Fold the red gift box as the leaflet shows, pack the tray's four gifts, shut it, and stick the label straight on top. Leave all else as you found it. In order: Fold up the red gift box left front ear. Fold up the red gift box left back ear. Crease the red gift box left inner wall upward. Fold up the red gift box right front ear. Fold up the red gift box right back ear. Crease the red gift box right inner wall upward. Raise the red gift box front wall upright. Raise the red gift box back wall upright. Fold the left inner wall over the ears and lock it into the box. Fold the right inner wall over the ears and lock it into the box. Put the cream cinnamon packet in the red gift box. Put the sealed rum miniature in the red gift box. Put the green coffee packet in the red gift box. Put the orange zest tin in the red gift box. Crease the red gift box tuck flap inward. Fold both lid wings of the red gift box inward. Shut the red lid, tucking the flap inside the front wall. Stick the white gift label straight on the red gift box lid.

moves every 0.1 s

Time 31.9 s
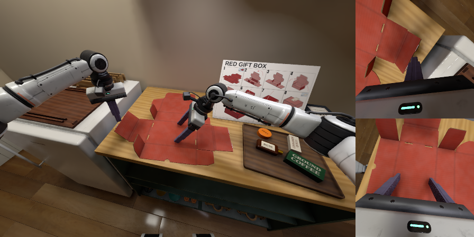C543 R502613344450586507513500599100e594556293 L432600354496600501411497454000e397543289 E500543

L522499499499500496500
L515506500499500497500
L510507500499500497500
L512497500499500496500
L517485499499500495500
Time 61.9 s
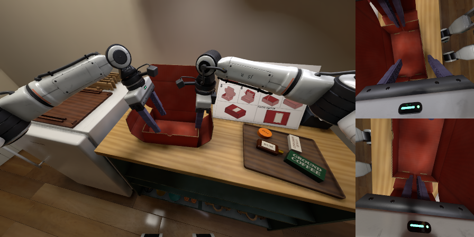C543 R525598342500600501514499599014e586534298 L485589338537593495486500401090e405545293 E500543

L498497502502502501470
L494491504505506502500
L491485506508510503500
L488482508510512504500
L487480509511513504500
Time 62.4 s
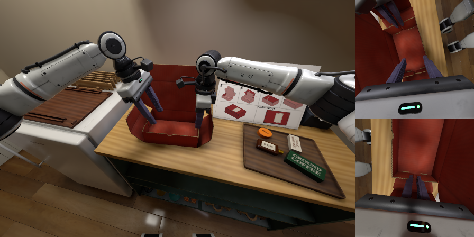C543 R525598342500600501514499599014e586534298 L481583340533594501473510404060e404541293 E500543

L487480509511513505500
L486482509511513505500
L484485509511514504500
L482488508511514504500
L481490508511514504500
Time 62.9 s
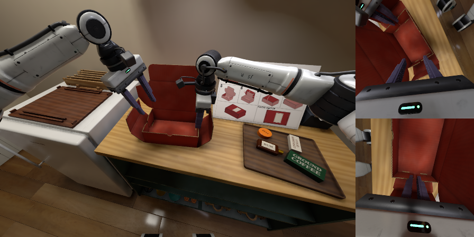C543 R525598342500600501514499599014e586534298 L471573345527595515446528421060e400536291 E500543

L478494507511513505500
L476497506511513505500
L475499506511513504500
L475501506511514504500e479502483
L474501506511514505500e480501482
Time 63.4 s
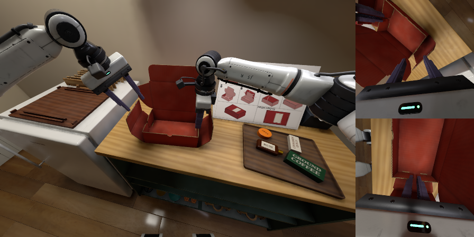C543 R525599342500600501514499599014e586535298 L458572348525592529425538445060e390537283 E500543

L474501506511513505500e480502481
L474501506511513504500
L475501506511513504500
L475502506511513504500
L476504506511514505500
